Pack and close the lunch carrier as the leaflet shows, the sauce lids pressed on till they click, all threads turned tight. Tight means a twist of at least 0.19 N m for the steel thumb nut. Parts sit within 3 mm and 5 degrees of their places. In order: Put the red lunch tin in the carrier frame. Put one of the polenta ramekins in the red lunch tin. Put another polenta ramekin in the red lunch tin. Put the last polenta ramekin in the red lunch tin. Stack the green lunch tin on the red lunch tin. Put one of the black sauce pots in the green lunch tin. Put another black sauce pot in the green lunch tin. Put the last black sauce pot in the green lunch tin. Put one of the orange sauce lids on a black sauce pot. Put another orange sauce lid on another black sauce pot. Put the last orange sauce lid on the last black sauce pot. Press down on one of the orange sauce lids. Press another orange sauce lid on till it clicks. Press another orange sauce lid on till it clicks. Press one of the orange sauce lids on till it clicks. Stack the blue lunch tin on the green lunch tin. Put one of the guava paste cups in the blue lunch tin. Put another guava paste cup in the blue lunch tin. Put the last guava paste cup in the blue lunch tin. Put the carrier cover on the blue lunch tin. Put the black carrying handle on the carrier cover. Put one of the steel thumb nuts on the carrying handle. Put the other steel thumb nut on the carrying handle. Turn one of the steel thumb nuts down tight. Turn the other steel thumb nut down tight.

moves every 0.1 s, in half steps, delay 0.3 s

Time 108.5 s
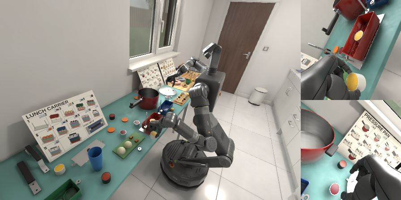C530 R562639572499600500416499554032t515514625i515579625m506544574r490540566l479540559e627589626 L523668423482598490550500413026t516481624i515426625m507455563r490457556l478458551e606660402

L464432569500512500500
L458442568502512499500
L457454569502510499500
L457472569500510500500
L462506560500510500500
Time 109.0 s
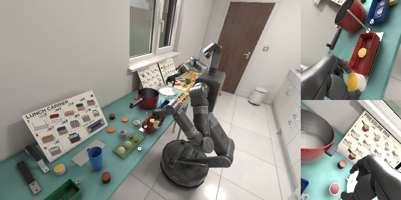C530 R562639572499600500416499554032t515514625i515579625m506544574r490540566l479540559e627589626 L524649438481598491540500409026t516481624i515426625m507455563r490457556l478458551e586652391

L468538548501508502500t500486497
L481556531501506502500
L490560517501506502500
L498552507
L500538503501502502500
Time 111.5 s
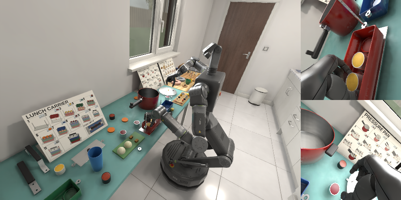C530 R562639572499600500416499554032t515514625i515579625m506544574r490540566l479540559e627589626 L513676455480598494530500405026t515482624i515426625m507455563r490457556l478458551e586653393

Lt500501500i500499500
L501496502t500501500i500499500
L501486502t500502500i500498500
L501474502t500502500i500498500
L500464500t500502500i500498500e483496497
L500456500499498498500m500501503r500501502l500501501e478494497
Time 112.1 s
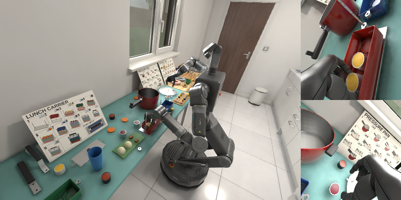C530 R562639572499600500416499554032t515514625i515579625m506544574r490540566l479540559e627589626 L513675455480598494530500404029t515484624i515424625m507455563r490457556l478458551e586653393

L498448501i500499500m500501507r500500504l500501504
L498440501500496497500i500499500m500502507r500501503l500501503
L497432500500494497500m500501507r500502506l501501505
L496424498500492497500m500500505r500502505l501501504
L492416496502490496500l500500503
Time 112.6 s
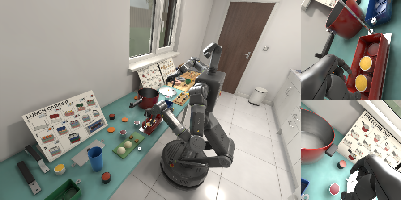C530 R562639572499600500416499554032t515514625i515579625m506544574r490540566l479540559e627589626 L513664455481598494531500405031t515485624i515422625m507456567r490458559l478459553e581651392

L488412494502488496500r500500502l500500502
L484416489501488494500m500500501r500500502
L478420484501488494500
L467428472502488496500l501500501
L454440462502488496500
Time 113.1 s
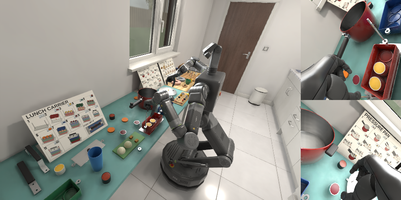C530 R562639572499600500416499554032t515514625i515579625m506544574r490540566l479540559e627589626 L511643453484599494539500408031t515486624i515421625m507457573r490460564l478460558e568643389

L439472448502486493500
L429506438502484493500l500501500
L438550443502484496500
L454580457502486496500
L471592474502488496500
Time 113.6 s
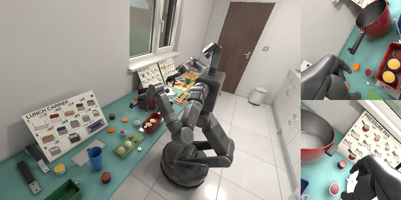C530 R562639572499600500416499554032t515514625i515579625m506544574r490540566l479540559e627589626 L497631441491599495551500414031t515486624i515421625m507457574r490460566l479461559e557633387

L484588489502490499500
L495570496500492500500
L499554498500494500500
L500528500
hold
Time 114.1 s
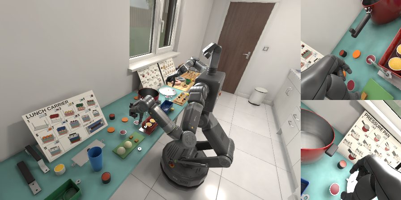C530 R562639572499600500416499554032t515514625i515579625m506544574r490540566l479540559e627589626 L490653434495600496560500420031t515486624i515421625m507457574r490460566l478461559e565643389

hold
hold
hold
B501503500
B504511500
L498500501 B509522501
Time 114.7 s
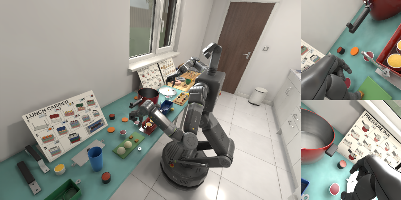C530 R562639572499600500416499554032t515514625i515579625m506544574r490540566l479540559e627589626 L490656434495600496561500420031t515486624i515421625m507457574r490460566l478461559e567644390

B514533501
B518543502
B522551502
B524556502
B524557501
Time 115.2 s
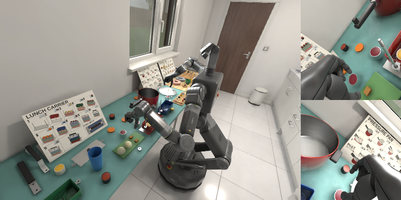C530 R553639566499600500415499553032t515514625i515579625m506544574r490540566l479540559e619589620 L481656427495600496561500421031t515486624i515421625m507457574r490460566l478461559e560644384

B524556502
B523555502
B520550502
B518543501
B514533501
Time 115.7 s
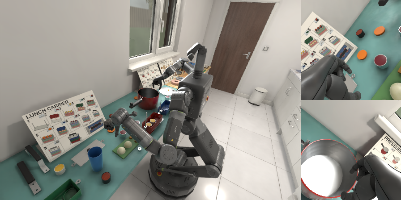C530 R521639544499600500415499553032t515514625i515579625m506544574r490540566l479540559e586589598 L451657405495600496561500421031t515486624i515421625m507457574r490460566l478461559e529644361

B510522501
B505511500
hold
hold
hold
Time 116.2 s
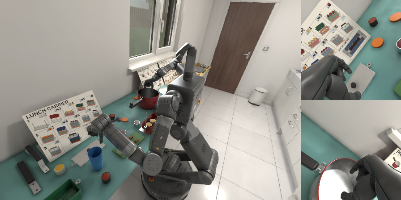C530 R506639533499600500415500552032t515514625i515579625m506544574r490540566l479540559e572589588 L436657394495600496562500421031t515486624i515421625m507457574r490460566l478461559e514644351

hold
hold
hold
hold
hold
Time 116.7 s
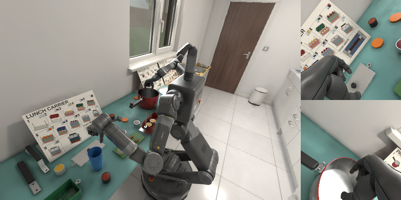C530 R507639533499600500415499552032t515514625i515579625m506544574r490540566l479540559e571589588 L437656395495600496562500421031t515486624i515421625m507457574r490460566l478461559e515644351

L478498504502496499500t500503500i500496500
L451500504502490496500t500504500
L421500501504482495500
R498500501 L402502495507476492500
L395504476510470493500
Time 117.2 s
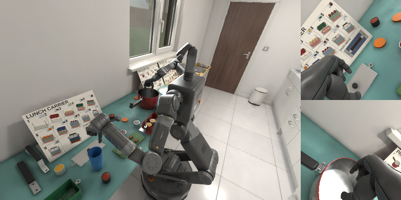C530 R507639534499600500415499552032t515514625i515579625m506544574r490540566l479540559e571589588 L432657395497600497564500423035t515487624i515419625m507457574r490460566l478461559e511642351

L401508456510466493500
L418512436511464492500
L433514420512464493500
L450518408514464495500
L459520404512466496500
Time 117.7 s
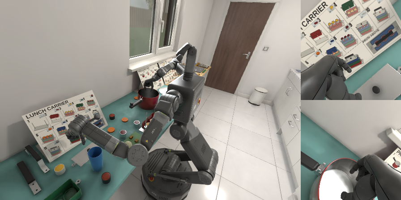C530 R507639534499600500415499552032t515514625i515579625m506544574r490540566l479540559e571589588 L407659386505600505582499443037t515489624i515418625m507457574r490460566l478461559e496633353

L467524408510472497500
L472528419508476497500
L481532440504482499500
L489530461503488500500
L497520482
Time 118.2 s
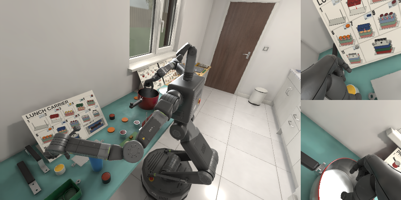C530 R507639533499600500415499552032t515514625i515579625m506544574r490540566l479540559e571589588 L396665363506598518595500468037t515489624i515418625m507457574r490460566l478461559e491630355

hold
L501498502
hold
L501500502
L501508502
L501518504
